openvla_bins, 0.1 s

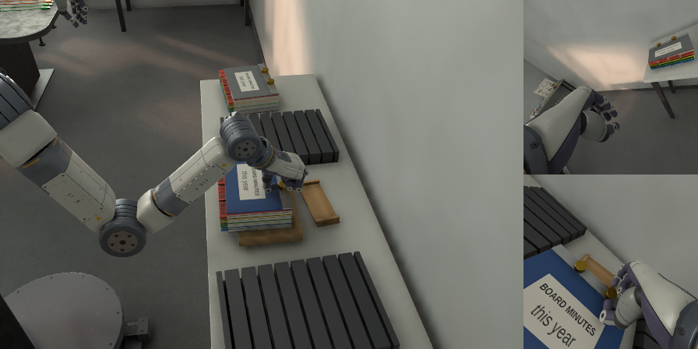R 53 34 1062, 1 72 70, 95 -23 23, 16, tips 17 25 106, 17 69 108, 6 43 74, -10 40 66, -21 39 60. L -547 -459 1347, 11 66 74, -67 60 -44, 10, tips 15 -35 124, 21 -59 126, 4 -60 125, -12 -60 121, -28 -62 109. Base. Camera 818, 0 -76 -65

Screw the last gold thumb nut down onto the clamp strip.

128 128 128 127 98 100 43 128 128 128 128 128 128 128 128 128 128 128 128 128 128 128 128 128 128 128 128 128 27 128 128 128 128 128 128 128 128 128 128 128 128 128 128 128 128 128 128
